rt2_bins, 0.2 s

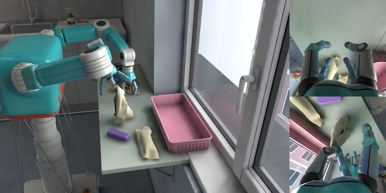R 397 -120 207, 34 -1 -94, 0 100 -1, 0, tips 0 -6 125, 76 0 122, 0 2 126, -75 0 122. L 477 59 84, -1 -9 -100, 71 70 -7, 50, tips 0 32 123, 32 0 123, 0 -32 123, -32 0 123. Base. Camera 335 -1285 768, 15 87 -47, 98 -18 -1

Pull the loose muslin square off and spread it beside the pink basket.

0 125 116 121 128 128 128 255 128 128 128 128 128 128 128 128 128 128 128 128 128 124 127 138 129 128 154 128 128 128 128 128 128 128 128 128 128 128 128 128 128 128
